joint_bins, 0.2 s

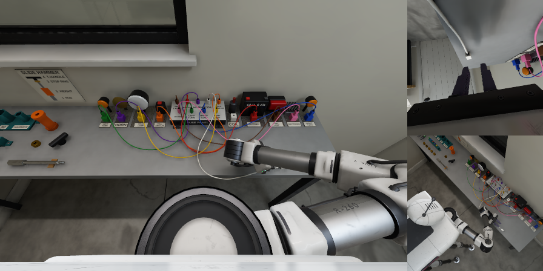R joints 83 98 -124 140 -145 104 143, 535 -272 863, 16 -78 -61, 98 20 0, 24. Torso joints 664. Base. Head 0 55. Camera 242 0 1445, 57 0 -82, 0 -100 0

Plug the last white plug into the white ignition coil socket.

126 122 119 124 121 137 138 55 128 128 128 128 128 128
